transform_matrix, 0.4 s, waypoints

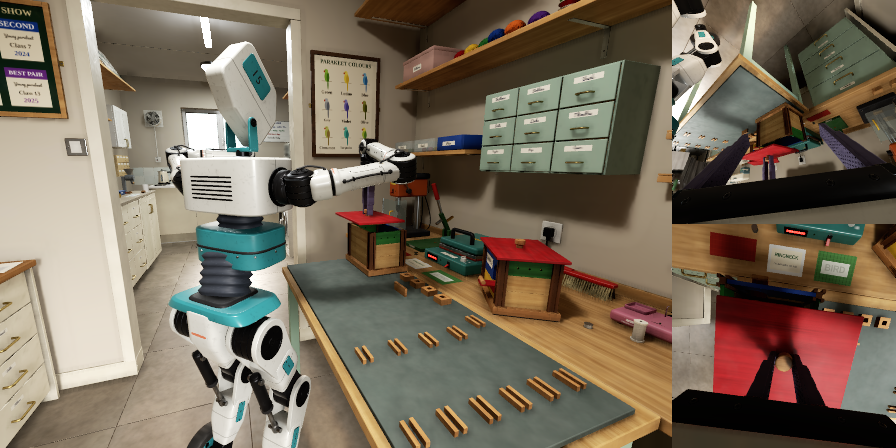R 460 -285 1044, -1 1 -100, -68 -73 0, 29. L 479 137 1095, 17 -71 -68, 97 23 0, 128. Base. Camera -679 -726 1240, 87 45 -20, 46 -89 0
right matrix: 0.730 -0.684 -0.007 0.460 -0.684 -0.730 0.006 -0.285 -0.009 0.000 -1.000 1.044; gripper: 0.029
left matrix: -0.160 0.973 0.167 0.479 0.664 0.231 -0.711 0.137 -0.731 -0.003 -0.683 1.095; gripper: 0.128
base: 0.000 0.000 0.000

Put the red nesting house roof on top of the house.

right matrix: 0.727 -0.687 0.002 0.494 -0.687 -0.727 0.004 -0.337 -0.002 -0.004 -1.000 1.026; gripper: 0.000
base: 0.000 0.000 -0.001
